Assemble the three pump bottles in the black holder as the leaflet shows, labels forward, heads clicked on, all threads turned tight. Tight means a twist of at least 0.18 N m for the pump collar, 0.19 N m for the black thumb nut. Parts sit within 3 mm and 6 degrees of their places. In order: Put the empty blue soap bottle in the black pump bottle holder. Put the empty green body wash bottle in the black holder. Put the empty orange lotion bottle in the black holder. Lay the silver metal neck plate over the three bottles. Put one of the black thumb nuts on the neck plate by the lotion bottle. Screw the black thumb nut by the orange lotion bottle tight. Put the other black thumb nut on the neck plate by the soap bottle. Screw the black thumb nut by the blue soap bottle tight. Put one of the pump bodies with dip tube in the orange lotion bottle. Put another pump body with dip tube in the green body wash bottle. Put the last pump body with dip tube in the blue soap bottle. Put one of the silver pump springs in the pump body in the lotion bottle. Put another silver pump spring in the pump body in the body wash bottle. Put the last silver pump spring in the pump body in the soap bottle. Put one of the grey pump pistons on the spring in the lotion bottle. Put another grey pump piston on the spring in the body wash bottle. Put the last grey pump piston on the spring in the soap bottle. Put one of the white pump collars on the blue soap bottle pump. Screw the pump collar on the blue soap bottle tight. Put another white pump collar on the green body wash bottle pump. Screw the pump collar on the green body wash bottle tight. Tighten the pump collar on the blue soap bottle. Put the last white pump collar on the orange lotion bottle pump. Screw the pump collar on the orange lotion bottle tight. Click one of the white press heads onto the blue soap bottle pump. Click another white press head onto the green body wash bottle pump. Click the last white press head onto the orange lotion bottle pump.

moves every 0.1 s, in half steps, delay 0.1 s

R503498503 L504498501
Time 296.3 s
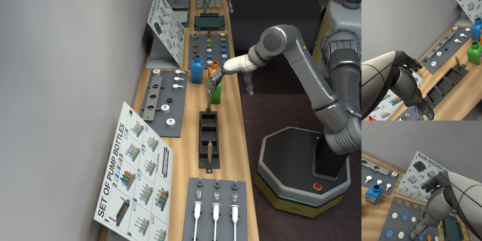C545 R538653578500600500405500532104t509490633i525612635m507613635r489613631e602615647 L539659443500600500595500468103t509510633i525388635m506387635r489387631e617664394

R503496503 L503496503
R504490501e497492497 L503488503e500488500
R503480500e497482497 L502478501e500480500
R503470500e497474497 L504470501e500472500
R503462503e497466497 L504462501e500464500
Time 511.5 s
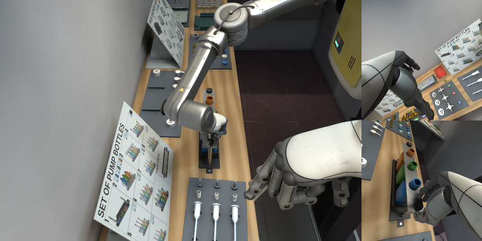C545 R519694416501600499541501591033t515526634i525575635m507575635r489543571e537611465 L537595303500600500600500496073t509510633i516388634m506453580r489456572e626600278

R502500504502426504500
R502498504502468501500
hold
hold
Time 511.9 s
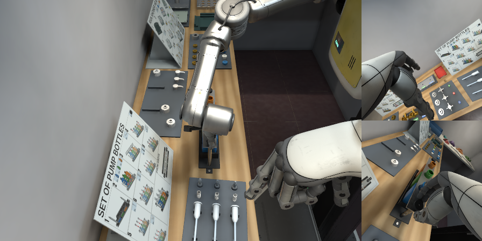C545 R519694417501600499508501600033t515526634i525575635m507575635r489543571e536607464 L538595303500600500600500496073t509510633i516388634m506453580r489456572e626600278

hold
R502498501
hold
hold
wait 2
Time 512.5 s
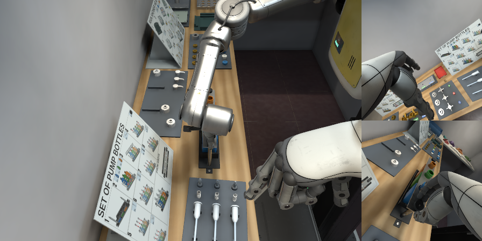C545 R519694417500600500509500600033t515526634i525575635m507575635r489543571e536607464 L537595303500600500600500496073t509510633i516388634m506453580r489456572e626600278

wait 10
Rt501503500i500497500m500496500
Rt501507500i500493500m500493500
Rt502510500i500490500m500490500
Rt501507500i500493500m500495500
Rt500498500i500495500m500495500
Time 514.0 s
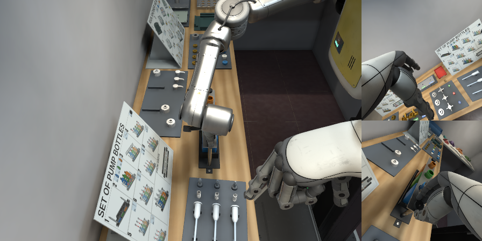C545 R519694416500600499509500600020t515531635i525568636m507567636r489543571e536607464 L537595303500600500600500496073t509510633i516388634m506453580r489456572e626600278

Rt501510497i499496498m500496498
Rt503526491i498488496m499489495r500501497
Rt505541483i497483493m499483491r500500497
R503498503500528500500t505542480i497481492m499483491r500500497
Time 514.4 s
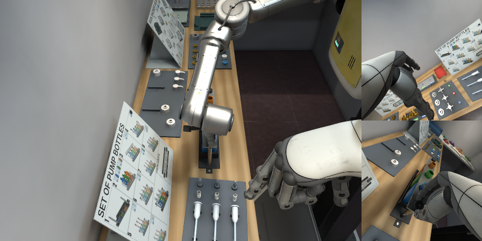C545 R519694417500600499509501600018t515531634i525566635m507565635r489543571e536607464 L537595303500600500600500496073t509510633i516388634m506453580r489456572e626600278

R503496503500570500500t505542481i497480492m499482491r500500497
R503496503500596500500t505541481r500500497
R505498504500602500500t505539482r500500497
R505498504500602500500t504538483i497481493m499483492r500501497
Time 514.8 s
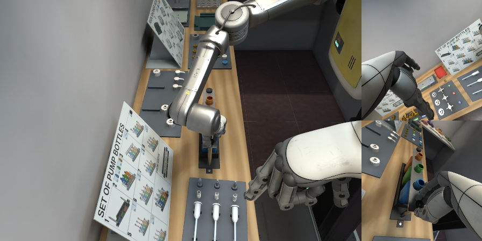C545 R519694416500600500558500581016t516533634i526566635m507565635r489544566e537615465 L537595303500600500600500496073t509510633i516388634m506453580r489456572e626600278

R505498504500604500500t504535485i497483494m499485493r500501497
R503498503500604500500t504534486i497484494r500501497
R503498503497604500500t503532487i497486494m498486493r500501497
R503498503497604500500t503530489i497487495m498487494
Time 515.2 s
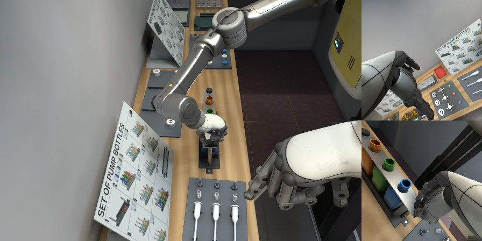C545 R519694416500600501596500526016t516532634i526565635m508565635r489545563e537620474 L537595303500600500600500496073t509510633i516388634m506453580r489456572e626600278

R503498503498604499500t503528489i497488495m498488494r500501499
R503498503498604499500t503528490r500501499
R504498501497606500500t503528490
R501498498496606502500t503532487i497487495m500484492
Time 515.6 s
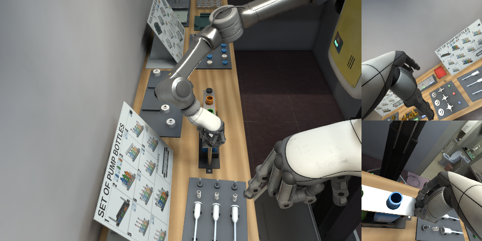C545 R519694417500600501582501443016t516533634i526564635m506566635r489546560e538628501 L537594304500600500600500496073t509510633i516388634m506453580r489456572e626600278

R501498498497604500500t504534486i497486495m500483492
R500496497496578499500t504535485m500481491
R497496497496536499500t504536485i498489496m499480491
Rt504535485i498492497m499479490
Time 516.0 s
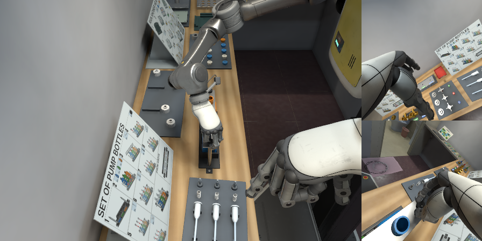C545 R520694417501600500533500405014t516534634i525559633m508568636r489546560e541629515 L538594304500600500600500496073t509510633i516388634m506453580r489456572e626600278

Rt503534485i498494497m498479490
Rt503532487i498495498m498480491
Rt503531488m497483493
Rt503530488i499495498m498481491
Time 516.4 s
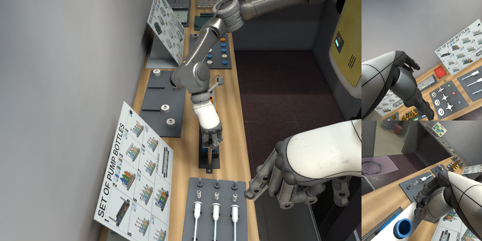C545 R520694417501600500531499405014t516534634i525560634m507568636r489546560e542629516 L538594304500600500600500496073t509510633i516388634m506453580r489456572e626600278

Rt502521493i499497499m499486494
Rt500506498i499499499m500496498
Rt500499500i499500500m499500500
Ri499500500m500501500
Rt500501500i500500499
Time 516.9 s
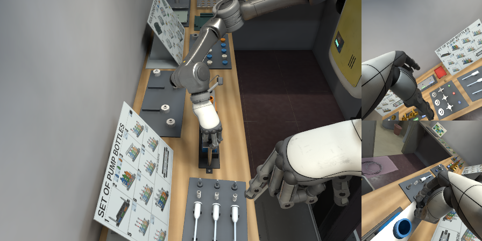C545 R520694416501600500531499405019t515530634i526562634m507568636r489546560e541629515 L538594303500600500600500496073t509510633i516388634m506453580r489456572e626600278

Rt500501499i500500499m500502500
Rt500500499i500502499m500504500
Rt500497499i500509500m500506500r500499504
Rt499496500i500512501m500505500r500497506
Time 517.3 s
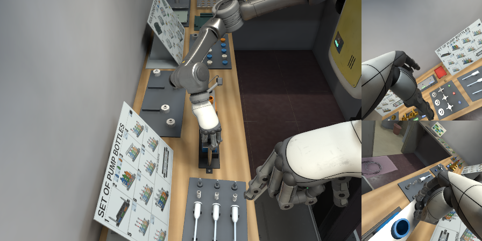C545 R519694416501600500531499405023t515528634i526565634m507571636r489546560e541629515 L537595303500600500600500496073t509510633i516388634m506453580r489456572e626600278

Ri499512501r500497507
Rt500499500i500505501r500499506
Rr500500505
Rt500501500i500498500
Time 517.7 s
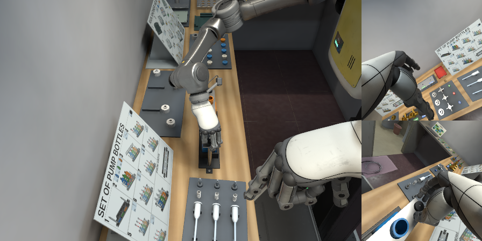C545 R519694416501600500531499405035t514525634i525577635m507575636r489543567e541629515 L537595303500600500600500496073t509510633i516388634m506453580r489456572e626600278

Ri500499500r500500502
hold
hold
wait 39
R502498501499494502500
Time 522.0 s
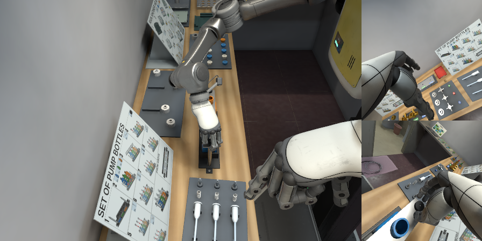C545 R519694416501600500531499405033t515526634i526575635m507575636r489544571e541629515 L537595303500600500600500496073t509510633i516388634m506453580r489456572e626600278

R502496501500464503500
R503496503502430501500
R503496500502414501500
R501498498500410500500
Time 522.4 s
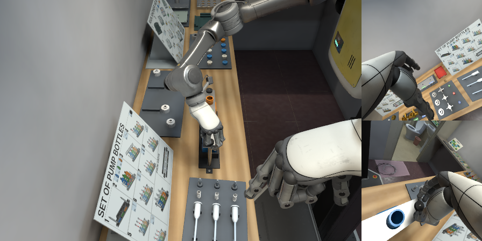C545 R519693416499600500569500427033t515526634i526575635m507575636r489544571e539629505 L537595304500600500600500496073t509510633i516388634m506453580r489456572e626600278

R503498500501410498500
R503498503503416500500
R505498504502448501500
R505498504502480501500
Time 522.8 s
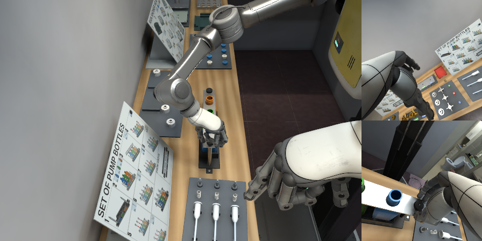C545 R519694416500600499597500474033t515526634i526575635m507575636r489544571e537625488 L537595303500600500600500496073t509510633i516388634m506453580r489456572e626600278

hold
hold
R503498500
hold
